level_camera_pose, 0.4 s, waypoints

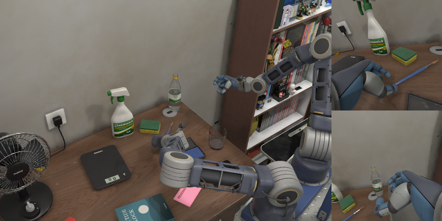R 249 1041 1419, -84 53 -15, -22 -7 97, 28, tips 13 11 92, 13 66 92, 5 37 62, -8 34 56. L 3 1227 1243, 17 82 55, 95 0 -30, 14, tips 12 -21 104, 14 -58 106, 5 -37 62, -8 -34 56. Camera 1263, 1 64 77, 100 -2 0
R562760605416553485478493597028t500500500i500500500m500500500r500500500 L501807561517582555595500470014t500500500i500500500m500500500r500500500

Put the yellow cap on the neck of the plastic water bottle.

R546766601439578488464486592014t501507498i501490499m501500500r500500499 L501807561517582555595500470013i499501500
